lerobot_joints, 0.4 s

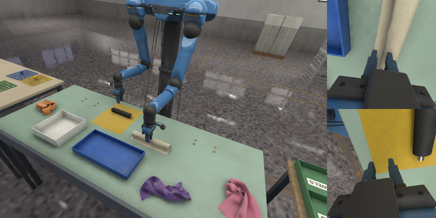R joints 14 -23 114 0 -91 -104, 283 -265 51, 0 0 -100, 100 0 0, 32. L joints -5 20 68 0 -88 -85, 554 177 55, 0 0 -100, -100 0 0, 22. Torso joints 790. Base. Camera 1198 520 824, -75 -31 -58, -42 90 8
{"right_j1.pos": 13.8, "right_j2.pos": -23.4, "right_j3.pos": 114.4, "right_j4.pos": 0.2, "right_j5.pos": -90.8, "right_j6.pos": -103.7, "right_grip.pos": 34, "left_j1.pos": -4.7, "left_j2.pos": 20.1, "left_j3.pos": 68.1, "left_j4.pos": -0.1, "left_j5.pos": -88.1, "left_j6.pos": -85.4, "left_grip.pos": 23, "t1.pos": 789.6, "forward.pos": 0.0, "left.pos": 0.0, "turn_left.pos": 0.0}

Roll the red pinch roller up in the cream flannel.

{"right_j1.pos": 13.9, "right_j2.pos": -23.5, "right_j3.pos": 114.5, "right_j4.pos": 0.2, "right_j5.pos": -90.7, "right_j6.pos": -103.7, "right_grip.pos": 34, "left_j1.pos": -4.9, "left_j2.pos": 18.2, "left_j3.pos": 72.8, "left_j4.pos": -0.1, "left_j5.pos": -90.9, "left_j6.pos": -85.2, "left_grip.pos": 18, "t1.pos": 789.6, "forward.pos": 0.0, "left.pos": 0.0, "turn_left.pos": 0.0}
